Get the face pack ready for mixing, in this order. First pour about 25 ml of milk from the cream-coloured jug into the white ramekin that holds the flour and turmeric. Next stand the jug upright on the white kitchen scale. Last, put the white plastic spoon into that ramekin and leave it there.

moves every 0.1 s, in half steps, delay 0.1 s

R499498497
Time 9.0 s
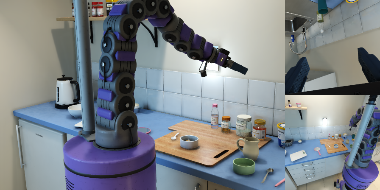C513 R606565632588547509489501599094e513497601

Re495502511
Re483504525
Re477506533
Re477508533
Re477512533
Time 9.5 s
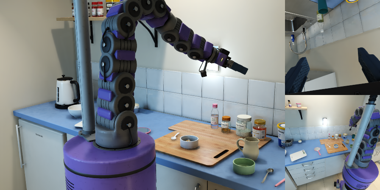C513 R606565632588547509489502599094e510497606

Re475514532
Re475518532
Re478520531
R497498496e479520530
Re482522527
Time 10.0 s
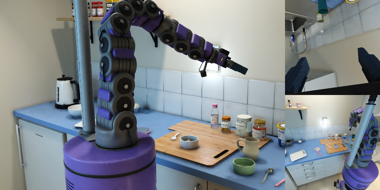C513 R606565632588546508489502599094e503502615

R499498497e485522522
Re489518517
Re494512513
Re496508507
hold
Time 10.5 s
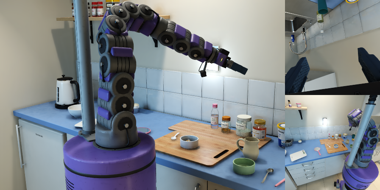C513 R606565632588546509489502599094e498507620

hold
hold
Re498504504
hold
hold
hold
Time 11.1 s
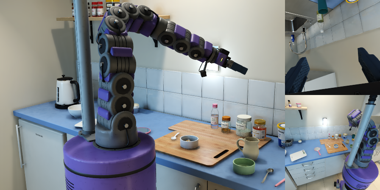C513 R606565632588546509489502599094e498507621

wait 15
Re498504504
hold
hold
hold
hold
hold
hold
R500506496491496500500e503508508
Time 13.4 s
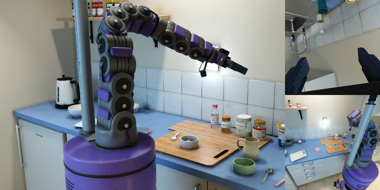C513 R606565632588546509489502599094e498508621

R501516498481494502500e507516512
R504524500474492503500e507522517
R506528501468490502500e511524519
R508530497459488502500e513528524
R510532498452486503500e515528528
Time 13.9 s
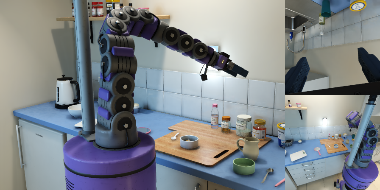C513 R606570633587549506483517597094e499511624

R510538498450484502500e517534529
R507534499458486504500e514526521
R504530497464488505500
R504528500466488505500
R505528503466488505500
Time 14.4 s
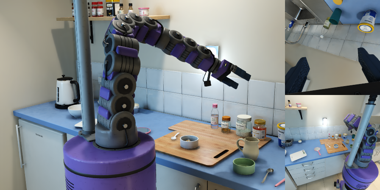C513 R609580634585552496471553579094e502519630

R506526501466488505500
R504528500467486508500
R504530500467486508500
R505530498467486508500
R506528501467486508500
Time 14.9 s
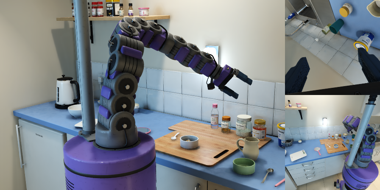C513 R611589635582555489458573553094e507524634

R505526503467486508500
R505528503468486511500
R505530498468486511500
R505530498468486511500
R504528502468486511500
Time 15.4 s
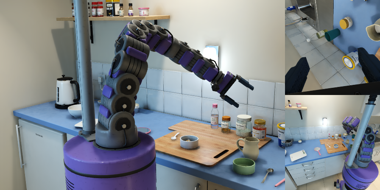C513 R613598636579558481445581521094e513528637

R504528502470486512500
R504528500469484514500
R506528501469484514500
R506528501470484512500
R505528503471484513500
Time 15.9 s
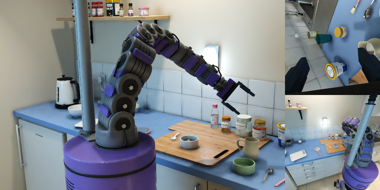C513 R615606637575561474435575488094e520532640

R504528502471484514500
R504528500470486516500
R504528500470486516500
R505530503471484514500
R504526500472482515500
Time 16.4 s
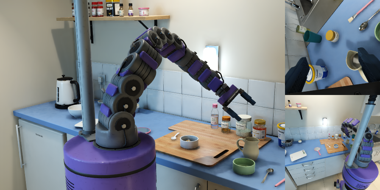C513 R616615638571563467429557458094e528537642

R504526500471482517500
R504530500471484517500
R506530501473484518500
R505526503473484518500
R504528502473484518500
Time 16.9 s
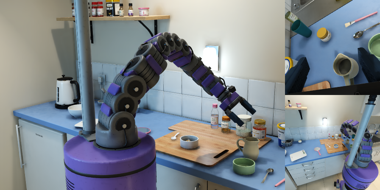C513 R618624640566564460431530434094e536543644

R504528500473484518500
R504524502476484517500
R504520502479486514500
R503516499486490511500
R502506496493494505500
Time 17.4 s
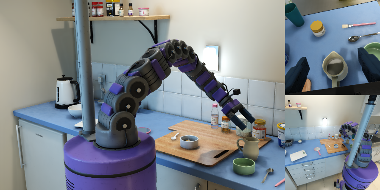C513 R619632641561564454438502421094e543550646

hold
hold
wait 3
R497496496
R498494495
hold
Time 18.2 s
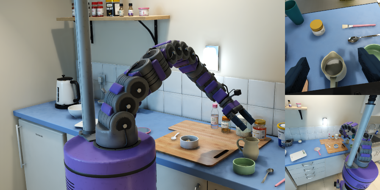C513 R619632640561564454440500420094e544551646

hold
hold
R498518508500512500500
R501540516500522500500
R508560511500520500500
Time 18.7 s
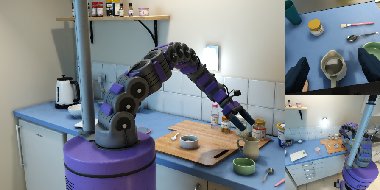C513 R619635642558564450435500424094e545553647

R511568496500514500500
R512566486
R514558480
R512542484
R506528487
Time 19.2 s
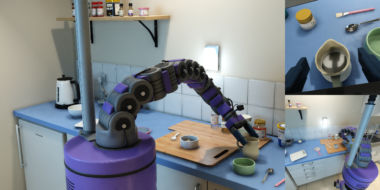C513 R623652640554564445428500430094e555571647

R502512492
R500500496
hold
R499498497502500501460
R499498497502500501460
R499496497500500500460
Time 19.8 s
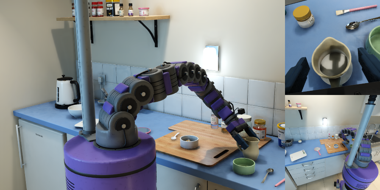C513 R624655640554564445429500430094e556574646

R499496497500500500460
R499498497500500500460
R499498497500500500460
R499498497500500500490
R499498497500500500490
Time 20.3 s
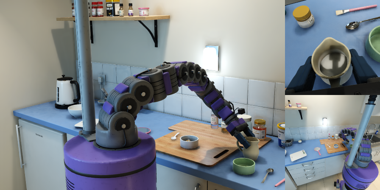C513 R624655640554564445429500430064e556574646

R499498497500500500490
hold
hold
hold
hold
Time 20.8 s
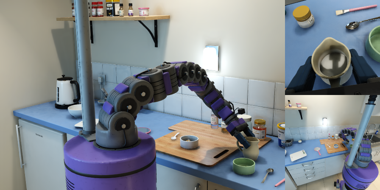C513 R624655640554564445429500430064e556574646

hold
Re503502508
Re504498515
hold
Re501500512
R501496498
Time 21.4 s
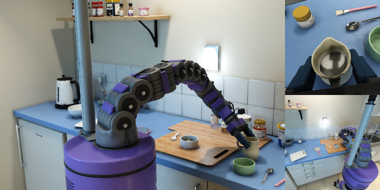C513 R624655639554564445429500430064e556573648

Re501500512
hold
Re497502510
hold
R497492496
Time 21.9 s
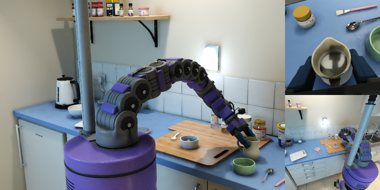C513 R624655640554564445429500430064e556572650

R497470496
R497444496
R494420499
R485412504501496498500
R457428510501490498500
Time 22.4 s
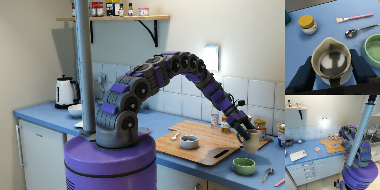C513 R623643640554565446429500429064e554563650

R431448517498486499500
R416470521498484499500
R411484523500484500500
R409490522499482502500
R410490520499482502500
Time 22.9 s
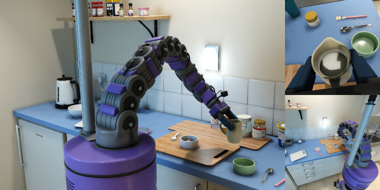C513 R603634645562564455441501419064e535547652

R408492519500482500500e420478514
R406490518500482500500
R405492516499482502500
R407492507500482500500
R407492499500480500500
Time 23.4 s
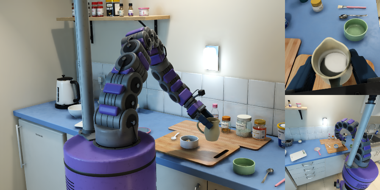C513 R577633650569564467457500410064e509541656

R406494496500480500500
R405494493500480500500
R407492490497480501500
R406494491499480502500
R413494490500482500500
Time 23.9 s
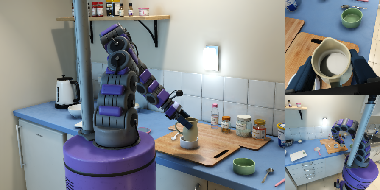C513 R552632648574564482476500403064e476541653

R428494493498486499500
R446496496500490500500
R472498497499494502500
hold
R499496497500500500500
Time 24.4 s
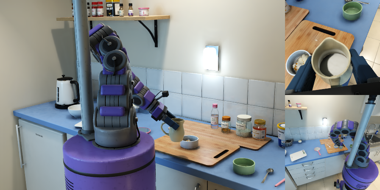C513 R538632647576564490487500401064e456542647

hold
hold
hold
hold
hold
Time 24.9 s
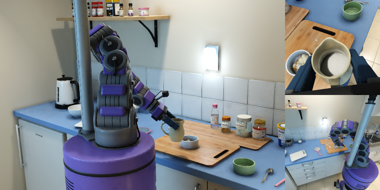C513 R538632647576564490487500401064e456542647

hold
hold
R499494511501500507500
R500492527504498515500
R502492537505496521500e573444501
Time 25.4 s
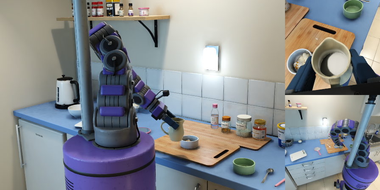C513 R538631649573567490487499401064e459540647

R501492543504496524500e585442500
R503494548505496527500e601446499
R506500547505496529500
R505508549506494532500
R504514546505494534500
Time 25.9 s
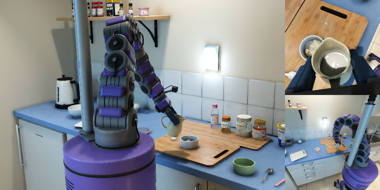C513 R538632663553584495491500400064e485525647

R505516540504496533500
R504516538504496533500
R502518532504496533500
R505520527504498533500
R503520521502498532500
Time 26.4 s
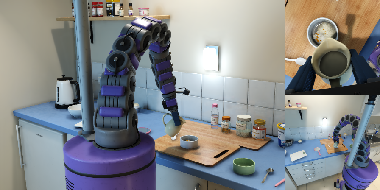C513 R540638674524597499494500400064e516526642

R502518514503498530500
R501516512504498529500
R500516504501498525500
R500512504502500519500
R500508500502500514500
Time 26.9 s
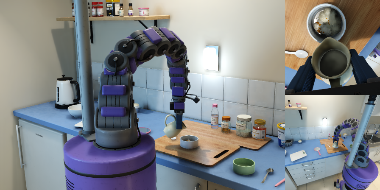C513 R541644678496600500496500400064e532537637

R498504499501500512500
R500500500501500507500
R498498499500500504500
hold
R497494496
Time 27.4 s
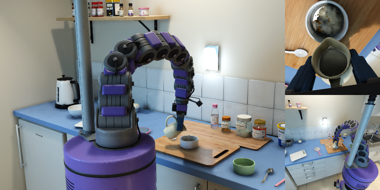C513 R541646679488599500496500400064e535542637

hold
hold
hold
hold
hold
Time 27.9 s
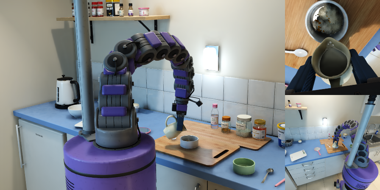C513 R541646679488599500496500400064e534542637

hold
R499494497501500503500
hold
hold
hold
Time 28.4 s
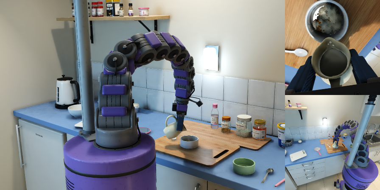C513 R541646679487599501496500400064e535542637

hold
hold
hold
hold
hold
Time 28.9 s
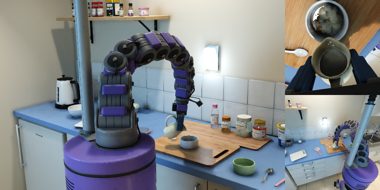C513 R541646679487599501496500400064e535542637

R498498495500500504500
R501500494498498508500e505508516
R503502495498500513500
R504504497500500513500
R502502496502500514500e512518512
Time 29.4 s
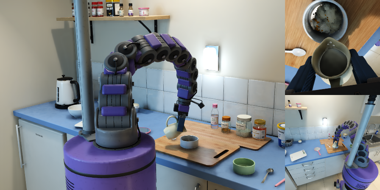C513 R542647678480598499496499400064e536543639

R498498495502500514500
R502494496501500512500
R501492498501500512500e511510514
R499492497501500512500
R500494496501500512500
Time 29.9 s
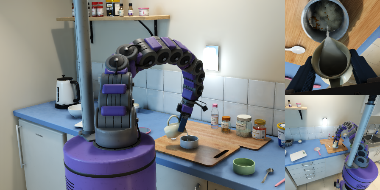C513 R542647678469595500497499400064e539546640

R499492497
hold
hold
hold
hold
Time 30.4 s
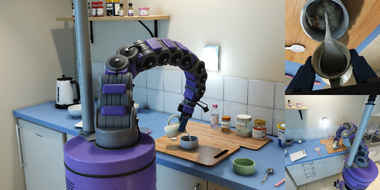C513 R542647678465594500497499400064e540548641

hold
hold
hold
hold
hold
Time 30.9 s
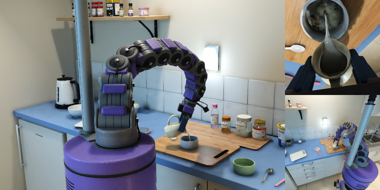C513 R543647678465594500497499400064e540548641

hold
R497496496500500500500
R497498496500500491500
R497500496498500481500
R493494496499500475500
